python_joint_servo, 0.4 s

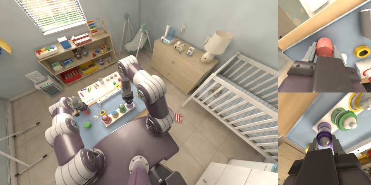R joints -6 36 43 91 1 11 -152, 396 -152 150, 0 0 -100, 38 93 0, 47. L joints 8 86 10 47 0 36 -40, 561 260 48, 1 0 -100, -52 -85 -1, 53. Torso joints 863. Base. Camera 1 -36 944, 45 -26 -85, -50 -87 0
right.servo_j([-0.111, 0.621, 0.749, 1.589, 0.012, 0.187, -2.655])
right.gripper.move(0.047)
left.servo_j([0.143, 1.503, 0.168, 0.826, 0.005, 0.632, -0.693])
left.gripper.move(0.053)
torso.move(0.863)
base.move(0.000, 0.000, 0.000)

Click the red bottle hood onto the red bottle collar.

right.servo_j([-0.114, 0.623, 0.750, 1.587, 0.006, 0.183, -2.648])
right.gripper.move(0.037)
left.servo_j([0.085, 1.120, 0.344, 1.205, 0.005, 0.462, -0.636])
left.gripper.move(0.050)
